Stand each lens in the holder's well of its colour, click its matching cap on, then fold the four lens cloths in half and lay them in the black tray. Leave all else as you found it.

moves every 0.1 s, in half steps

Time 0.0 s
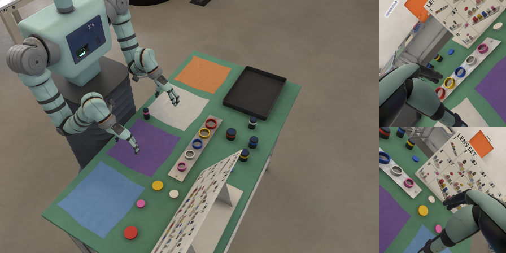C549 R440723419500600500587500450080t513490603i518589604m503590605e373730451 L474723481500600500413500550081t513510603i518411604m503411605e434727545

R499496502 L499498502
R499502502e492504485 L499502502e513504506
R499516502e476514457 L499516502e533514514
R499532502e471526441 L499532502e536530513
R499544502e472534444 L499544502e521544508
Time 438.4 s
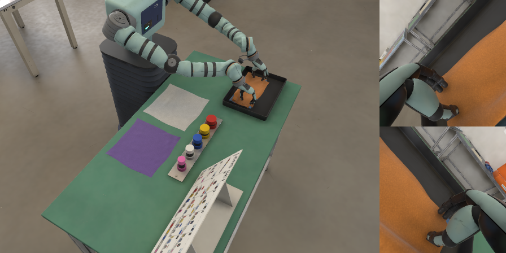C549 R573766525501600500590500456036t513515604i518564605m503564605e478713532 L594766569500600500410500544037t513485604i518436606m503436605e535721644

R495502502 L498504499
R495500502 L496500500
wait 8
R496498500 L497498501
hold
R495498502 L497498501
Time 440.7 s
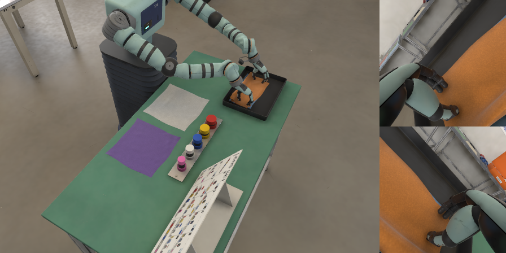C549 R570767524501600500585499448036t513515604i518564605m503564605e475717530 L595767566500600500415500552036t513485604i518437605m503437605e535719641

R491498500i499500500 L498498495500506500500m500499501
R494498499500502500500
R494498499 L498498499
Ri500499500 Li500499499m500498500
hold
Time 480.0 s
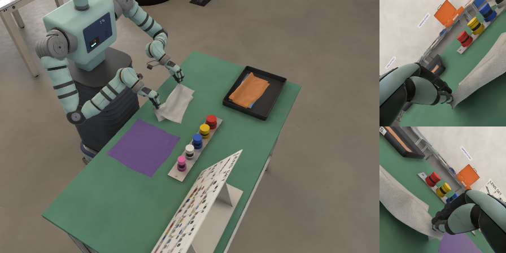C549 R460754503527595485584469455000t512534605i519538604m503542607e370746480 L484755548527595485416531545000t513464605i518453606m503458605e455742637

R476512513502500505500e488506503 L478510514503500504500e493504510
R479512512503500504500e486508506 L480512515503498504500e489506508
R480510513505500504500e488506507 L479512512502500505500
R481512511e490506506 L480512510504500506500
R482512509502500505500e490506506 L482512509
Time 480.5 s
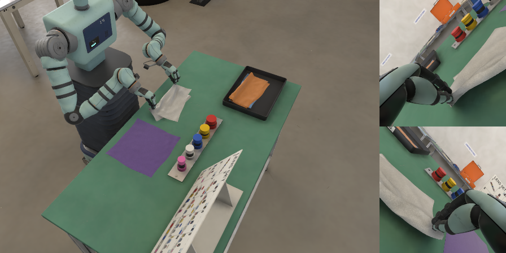C549 R454758506524596488585473454000t512534605i519538604m503542607e366748482 L479758552523597487415526546000t513464605i518453606m503458605e452744640

R482512509502500505500e490506506 L485512508503500504500
R484512510503500504500e490504506 L485510508503500504500
R484512510503500504500e490504506 L484512510503500504500
R484510510502500505500e491504505 L484512510502500505500
R485512508502500505500 L484512510502500505500
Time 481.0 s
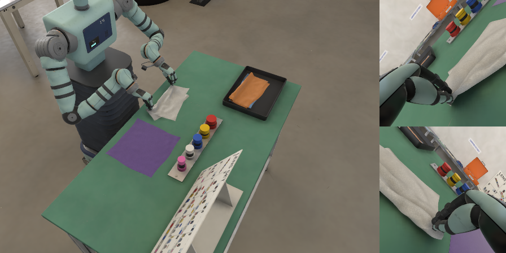C549 R450762508519598489586478454000t512534605i519538604m503542607e363749483 L475763554519598489414522546000t513464605i518453606m503458605e449745642

R485512508503500504500 L485512508503500504500
R485510508503500504500 L485510508503500504500
R488508507503500504500 L486508506503500504500
R491506505 L491504505
R494502504501500503500 L494502504501500503500
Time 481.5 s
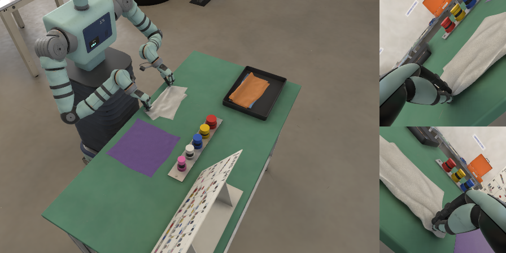C549 R447766510516598492587482453000t512534605i519538604m503542607e360750484 L471766556516598491413518547000t513464605i518453606m503458605e447746643

R495500502
hold
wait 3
Rt502511496i498496498m500495497 Lt500489497i499507498m501502499
Rt501505498i499501500m500500498 Lt500496498i499503498m500498499
Rt501498499i499509502m500505499 Lt500504499i499499499m500494500
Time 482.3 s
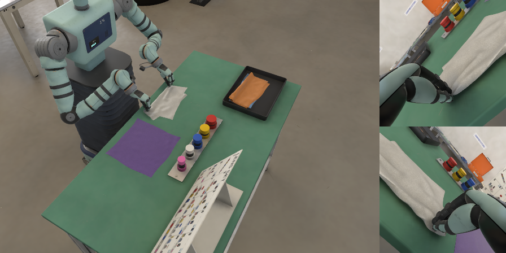C549 R446766510515599492587483453000t512534605i518539604m503543606e360751485 L471766556515599492413517547000t513464606i518453606m503457605e446746643

Rt501495500i500511502m500507499 Lt499509499i500497499m500493500
Rt501494499i500510501m500507499 Li500497500m500493501
Rt501496500i500505500m500504500 Lm500496500
Lt500502500i500499500m500499500
hold
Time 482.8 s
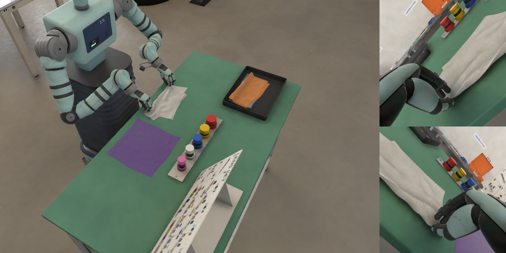C549 R446766510515599492587483453008t513529604i518549605m503550605e360751485 L471766556515599492413517547009t512472605i518450605m503450605e446746643

Rt500497500i500503500m500503500 Lt500502500i500497500m500498500
hold
Rm500502500
Li500499500
Rt500497500i499503500m500502500 Lt501502500i500498500m500497500
hold
Rt500498500 Lm500498500
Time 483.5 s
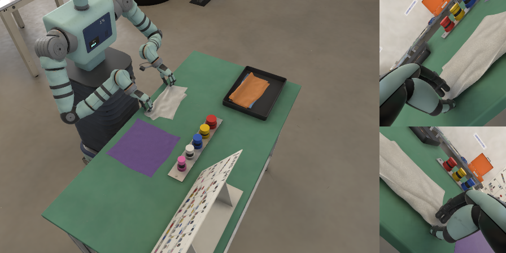C549 R446766510515599492587483453016t513525604i518554605m503554605e360751485 L471766556515599492413517547016t513475605i518446605m503446605e446746643

Ri500501500 Lt500501500
hold
R500496500
R500494500 L499494502
R497492501
R497490501 L498490499
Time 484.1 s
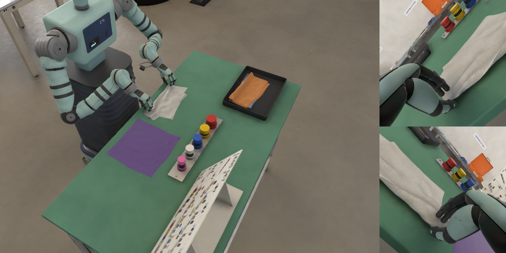C549 R446765510515599492587483453018t513524604i518555605m503555605e360751485 L471766556515599492413517547018t513476605i518445605m503445605e446746643

R497486501 L498486499
R500484500 L498484499
R502484501 L500484500
R506486501501498503500 L504486497501496503500
R514490498502494505500 L508488493504490506500
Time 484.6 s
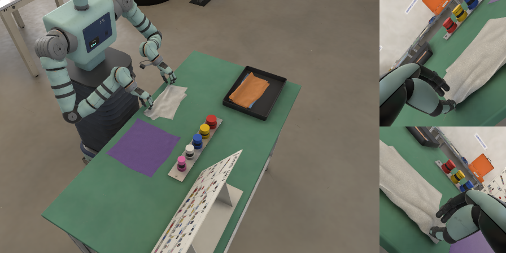C549 R447762510514599493588485454018t513524604i518555605m503555605e362751486 L472762555513599493412515545018t513476605i518445605m503445605e446747641

R522492495504490506500 L515492487506484510500
R528496493505486509500e531482477 L520496481506480514500
R529498492504484511500 L520500481506480514500
R529498494505486512500 L519502485505482512500e495506451
R529498496506486510500 L512504488505488509500
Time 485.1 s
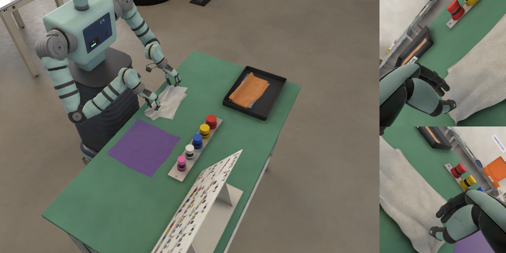C549 R455762509504600498594495466018t513524604i518555605m503555605e371747482 L477763551502600499405502530018t513476605i518445605m503445605e443751626

R529498496505486509500 L507508495502494505500
R521502497504490506500 L503510499
R512506499501494503500 L499512502500498500500
R504510500 L496512503
R500514500 L497510501
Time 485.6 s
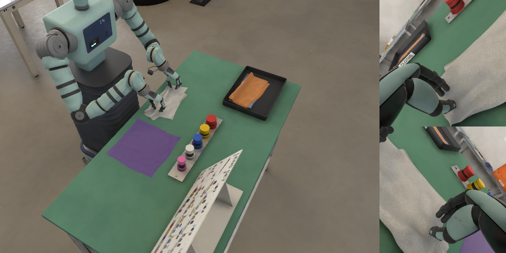C549 R460765508500600500596499472018t513524604i518555605m503555605e375744480 L477766551500600500404500527018t513476605i518445605m503445605e443751625

R498514499500500500500 L499508502
R497512501 L499506502
R497508501 L498504499
R497506501 L498502499
R499504502 L497500501
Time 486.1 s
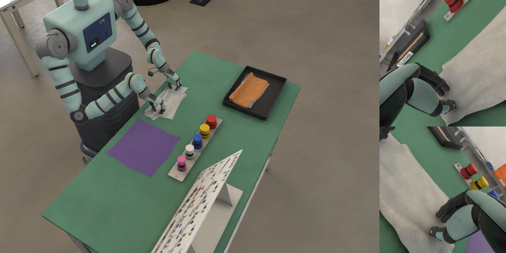C549 R459768508500600500596500472018t513524604i518555605m503555605e374745480 L478768551500600500404500527018t513476605i518446605m503445605e443751626

R500502500
hold
hold
Lt500501500
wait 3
R497498501
R497500501 L500500500500502500500
R496500500500502500500 L501500498500504500500
R496500500500504500500 L501500498500504500500
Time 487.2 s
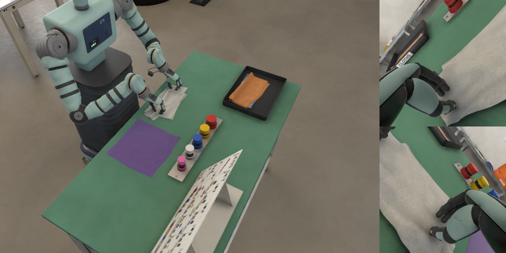C549 R459768508500600500596500472018t513524604i518555605m503555605e373745480 L478768550500600500404500529018t513476604i518446605m503445605e444751627

R493500501500506500500 L502500496500506500500
R493500501500508500500m501501500 L503500495500506500500
R491500500502508501500 L505500494500508500500
R491498500502508501500 L505500494500510500500i499499501
R490500502500510500500m500500501 L506500492500510500500t501498500
